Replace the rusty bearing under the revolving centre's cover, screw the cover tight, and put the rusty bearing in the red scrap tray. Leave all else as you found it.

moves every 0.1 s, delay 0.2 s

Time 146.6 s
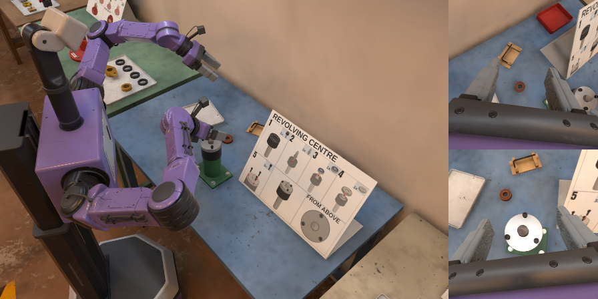C545 R487717485544570557583492445094e470667371 L490694540576565493491500400068e378681583

R499503495468459487500 L491510532501492500500
R500503494470457489500 L494508522501494500500
R500502494471456491500
R499503494473455492500
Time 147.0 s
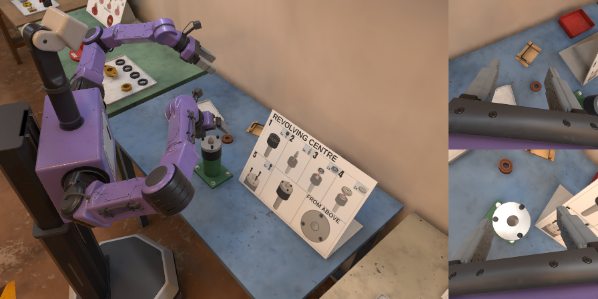C545 R486718483535583544593463495094e467660376 L486697555576564502503500400068e371688584

R499504494474454494500
R499504494476453496500 L500500500
R499504494477452498500
R499504493479451500500
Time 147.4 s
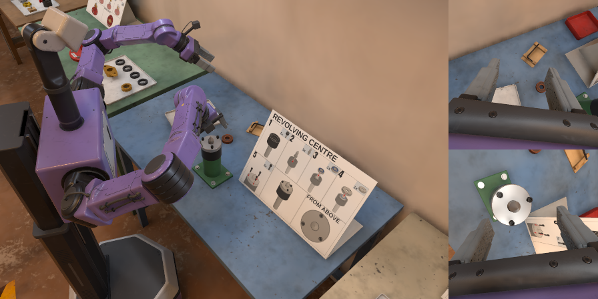C545 R486719481523593530575463555094e467657382 L485698558576564505506500400068e370690584

R500504493480451502500
R500504493482450504500
R500504493483450506500
R499503494487459506500
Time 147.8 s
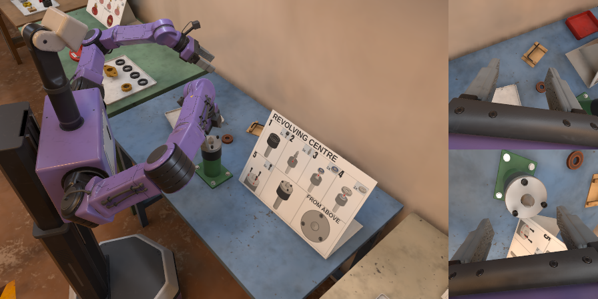C545 R486721479511598514530483594094e467656389 L485698558576564505506500400068e370690584

R500501497492475504500
R500500499497490502500
hold
hold
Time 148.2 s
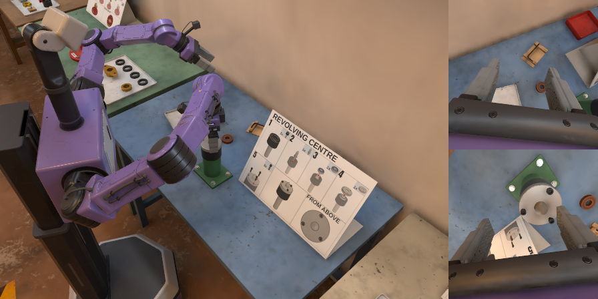C545 R486722477500600500481500598094e468657395 L485698558576564505506500400068e370690584

hold
R500500500500500500460
R500500500500500500460
R500500500500500500460
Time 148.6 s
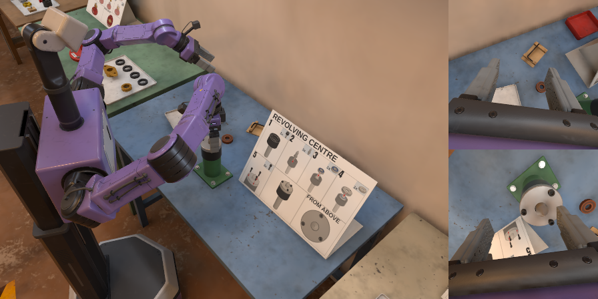C545 R486722477500600500479500598094e468657396 L485698558576564505506500400068e370690584

R500500499500500500460
R500500499500500500463
hold
R500504500500494500500
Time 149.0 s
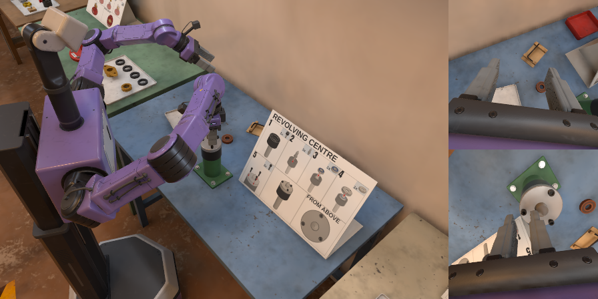C545 R486722477500600500479500598015e468657396 L485698558576564505506500400068e370690584

R500511500500483500500
R499517500500477500500
R499518500500481500500
R500516500500489500500
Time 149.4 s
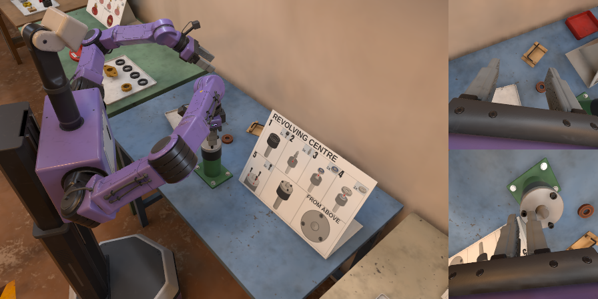C545 R486724477500600500468500595015e468657396 L485698558576564505506500400068e370690584

R500513500
R500510500
hold
hold
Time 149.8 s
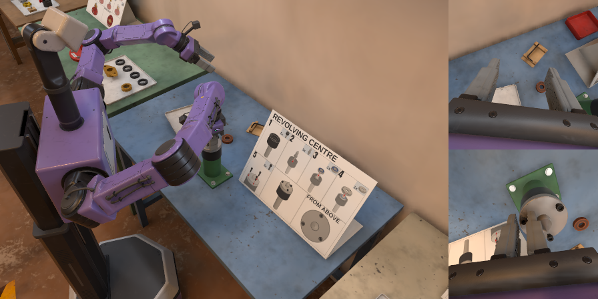C545 R486729477500600500456500590015e470660396 L485698558576564505506500400068e370690584

hold
R500500500500500500485
hold
hold
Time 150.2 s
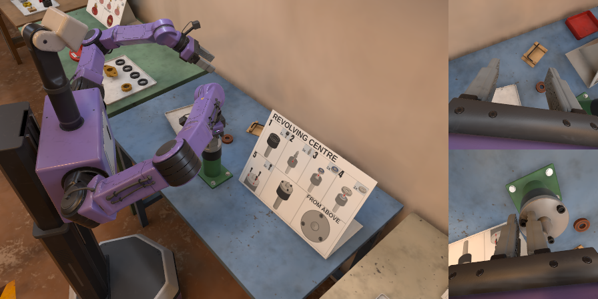C545 R486730477500600500456500590013e470661396 L485698558576564505506500400068e370690584

hold
R500500500500504500500
R500500500500525499500
R500500500500549499500
R500500500501567499500
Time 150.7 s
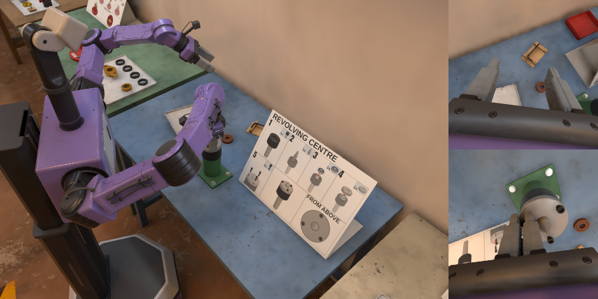C545 R486730477500600500456500590009e470661396 L485698558576564505506500400068e370690584

R500500500501572500500
R500500500501573500500
R500500499500573500500
R500500499500573500500e497495501
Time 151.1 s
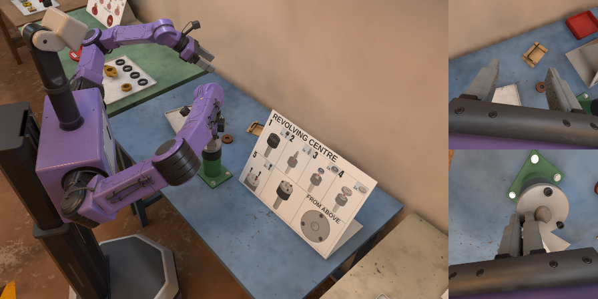C545 R486730477501600500522500598009e470660396 L485698558576564505506500400068e370690584

R500500499500574500500
R500500499500574500500
R500500499500574500500
R499500499500573500500
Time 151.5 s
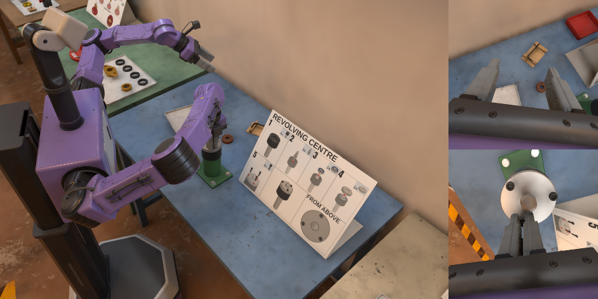C545 R486730478500600500589500545009e469659397 L485698558576564505506500400068e370690584

R499500499500573500500
R499500499500573500500
R499500499500574500500e495493502
R499500499500574500500
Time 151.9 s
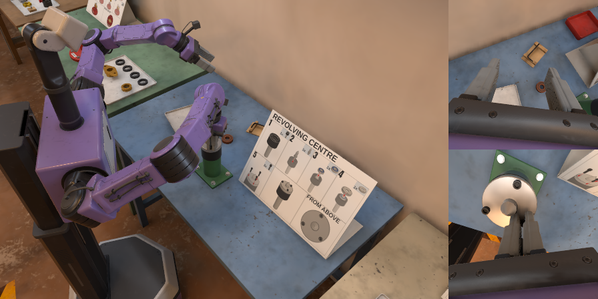C545 R486730478500600500591500459009e469658397 L485698558576564505506500400068e370690584

R499500499500574500500
R498500499500573500500
R498500499500573500500
R498500499500573500500
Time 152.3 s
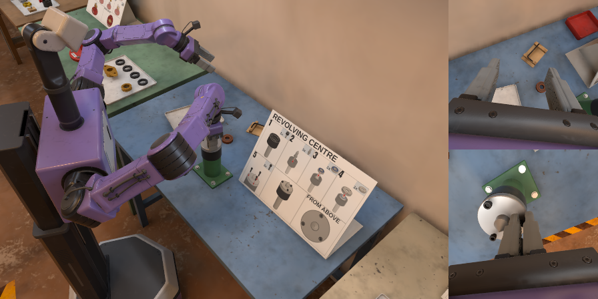C545 R486730477500600500526500403009e467656398 L485698558576564505506500400068e370690584

R498500500500573500500
R498500500500573501500e494492504
R499500500500573501500
R499500500500574500500
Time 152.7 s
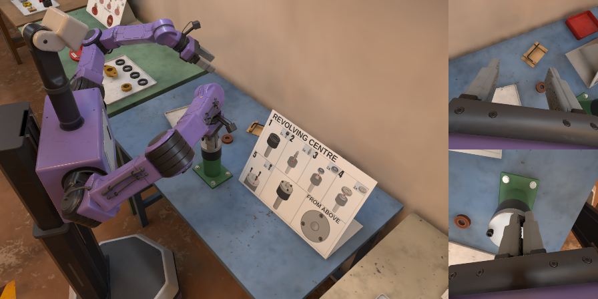C545 R486730477501600500442501419009e466655398 L486698558576564505506500400068e370690584

R499500500500570500500
R499500500500549500500
R499500500500525500500
hold
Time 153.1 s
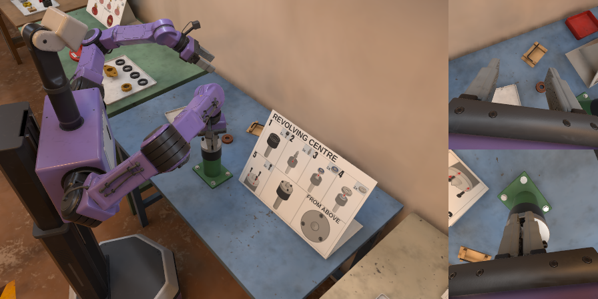C545 R486731477501600500400501493009e464652400 L485698558576564505506500400068e370689584

hold
hold
R499500500500500500510
R499500500500500500505
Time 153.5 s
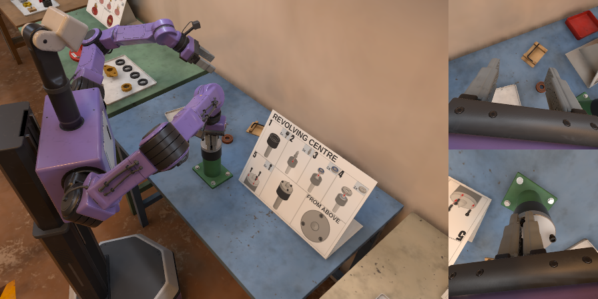C545 R486731477501600500401501515009e463651400 L486698558576564505506500400068e370689584

hold
hold
R501500500500495500500
R501499498500475500500
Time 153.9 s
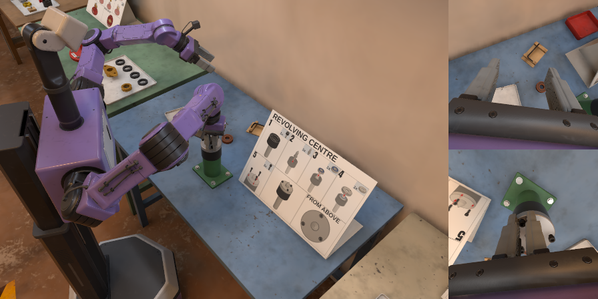C545 R485731477501600500401501515014e463651400 L485698558576564505506500400068e370689584

R501499497500451500500
R501499497500433500500
R502500499500427500500
R502500501500426500500
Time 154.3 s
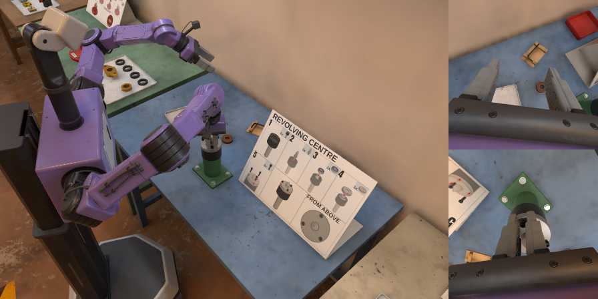C545 R486730477501600500402501480014e464652399 L485698558576564505506500400068e370689584

R501500502500426500500
R499500502499426500500
R498500501499426500500e502503501
R497500501500426500500
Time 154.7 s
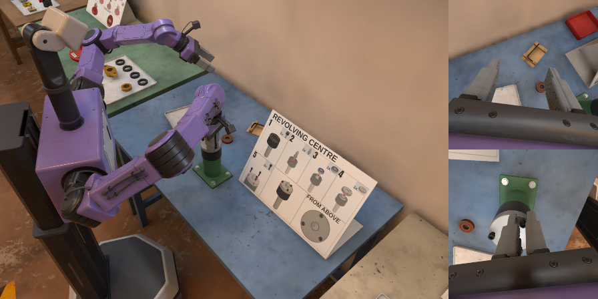C545 R486730477500600500454500411014e466655398 L485698558576564505506500400068e370689584

R496500499500426500500
R497500498500426500500
R499500497500426500500
R501500498500426500500
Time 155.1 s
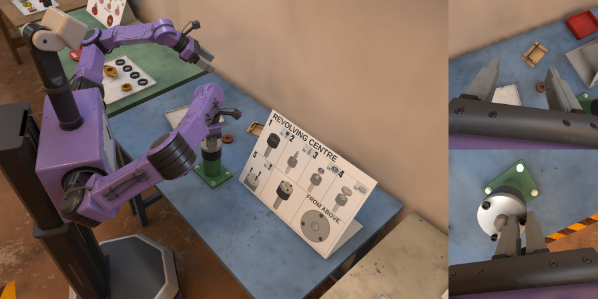C545 R485730477500600500540500408014e467656397 L485698558576564505506500400068e370689584

R501500499500426500500
R502500499500426500500
R502500500500426500500
R502500500499426500500
